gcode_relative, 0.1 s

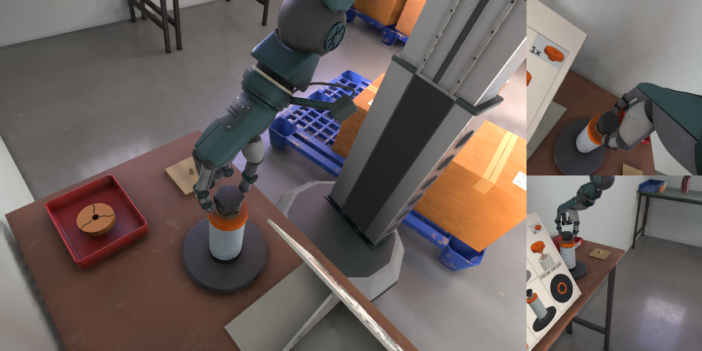R 605 102 968, 3 14 -99, 100 -4 3, 27, tips 8 18 124, 17 75 125, 6 44 63. Camera 749 328 1329, -43 -49 -76, -83 55 12

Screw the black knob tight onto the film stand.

G91 G1 X-0.1 Y-0.3 Z7.1 A-0.5 B0.1 C0.9 S58.3
